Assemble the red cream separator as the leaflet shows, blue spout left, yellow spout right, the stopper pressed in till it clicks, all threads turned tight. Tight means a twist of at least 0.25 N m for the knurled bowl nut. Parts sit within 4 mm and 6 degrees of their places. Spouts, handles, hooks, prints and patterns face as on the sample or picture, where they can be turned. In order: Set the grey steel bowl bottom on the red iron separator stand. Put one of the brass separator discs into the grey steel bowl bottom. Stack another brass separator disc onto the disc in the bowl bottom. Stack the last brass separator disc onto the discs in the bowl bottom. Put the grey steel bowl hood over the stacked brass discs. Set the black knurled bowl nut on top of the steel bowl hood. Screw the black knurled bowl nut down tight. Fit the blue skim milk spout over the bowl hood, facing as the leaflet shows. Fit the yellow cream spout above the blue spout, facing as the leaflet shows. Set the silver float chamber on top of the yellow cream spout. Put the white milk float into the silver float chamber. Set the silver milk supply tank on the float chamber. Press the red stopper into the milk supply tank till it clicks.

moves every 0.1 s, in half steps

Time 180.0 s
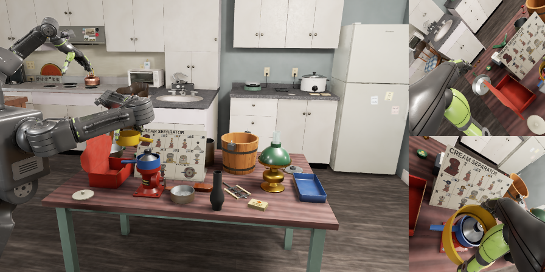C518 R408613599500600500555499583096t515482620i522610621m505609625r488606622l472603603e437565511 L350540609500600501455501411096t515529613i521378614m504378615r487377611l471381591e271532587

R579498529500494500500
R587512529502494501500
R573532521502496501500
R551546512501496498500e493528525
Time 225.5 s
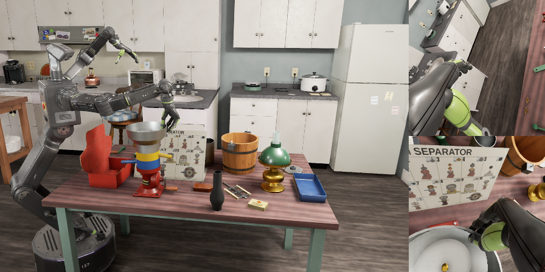C518 R448611620461589477568545558000t515537625i521553626m504551626r488546620l472549609e381577603 L368541775500600501417501444096t515529613i521378614m504378615r487377611l471381591e291533795

R496496501t500496500i501506501m500505500r500506500l500505500
Rt500484499i501519499m500519499r499520502l500520500
R498496501t500487500i499515499m500516500r500517501
Rt500493500i499509499m501510500r500511500l500512500
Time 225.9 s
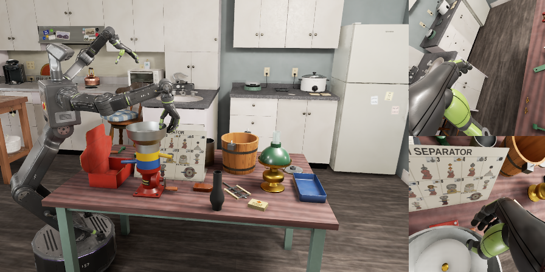C518 R448611620460589477568545558029t515524624i522568625m503568626r487564622l472568610e381577603 L368541775500600501417501444096t515529613i521378614m504378615r487377611l471381591e291533795

R499496502r500506500l501505500
Rr500504500
R497496503
R497496503501500498500t500496500i500504500m500504500r500505500l500505500
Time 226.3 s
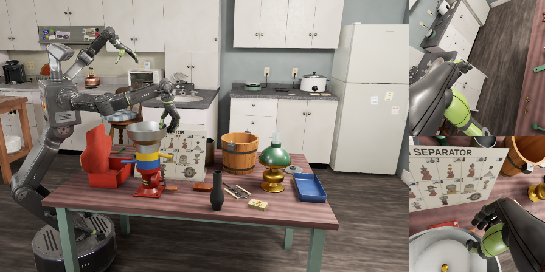C518 R448611620460589477568545558029t515525625i521569626m504568626r487568621l473570610e382577603 L368541775500600501417501444096t515529613i521378614m504378615r487377611l471381591e291533795

R498486501501500496500m500505500r500505500l500505500
R496474501501498496500
R495454505504496493500
R494438515507496490500
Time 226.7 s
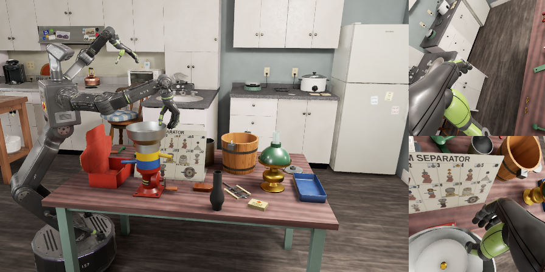C518 R448604621465591479569541560037t515521625i521573626m504573626r487573622l473575610e381576603 L368541775500600501417501444096t515529613i521378614m504378615r487377611l471381591e291533795

R487432538508494488500
R482434565508492486500
R479444583511492484500
R478456592511490484500
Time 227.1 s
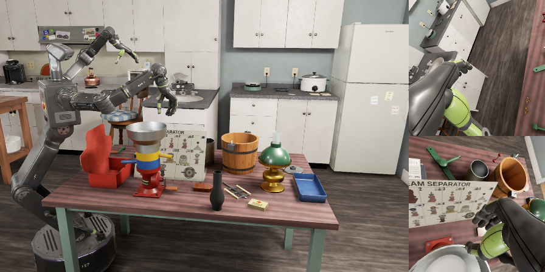C518 R445592636476596483569529566037t515521625i521573626m504573626r487573622l473575610e381574603 L368541775500600501417501444096t515529613i521378614m504378615r487377611l471381591e291533795

R478468593511492484500e503494503
R477476597512492487500e499498502
R476484599513492485500e505500505
R479492598513490485500e506502508
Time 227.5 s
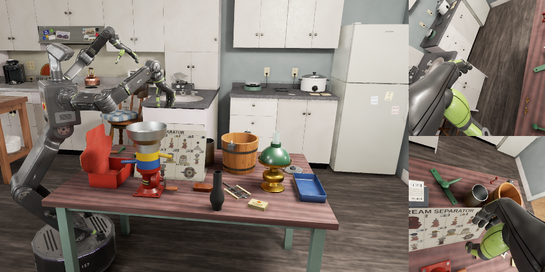C518 R441587657489599490567515573037t515521625i521573626m504573626r487573622l473575610e381574603 L368541775500600501417501444096t515529613i521378614m504378615r487377611l471381591e291533795

R479498598512490487500
R479500596512492487500
R481502584512494487500
R483502568509494490500
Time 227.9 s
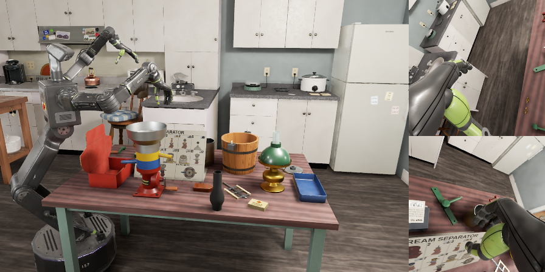C518 R438588677498600498564503577037t515521625i521573626m504573626r487573622l473575610e383575606 L368541775500600501417501444096t515529613i521378614m504378615r487377611l471381591e292533795

R488500549506496493500
R491498531
R494498513502500499500
hold
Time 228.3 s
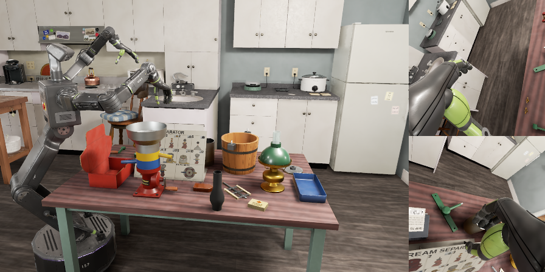C518 R437588683501600500562499578037t515521625i521573626m504573626r487573622l473575610e385575608 L368541775500600501417501444096t515529613i521378614m504378615r487377611l471381591e292533795

hold
hold
hold
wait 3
B500502498
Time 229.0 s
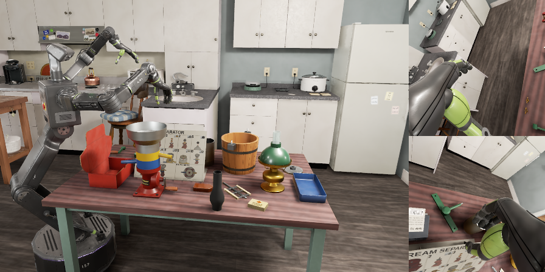C518 R437588682501600500562499578037t515521625i521573626m504573626r487573622l473575610e385575608 L368541775500600501417501444096t515529613i521378614m504378615r487377611l471381591e292533795

B499509493
B498518485
R492494506 B498528476
B497538468
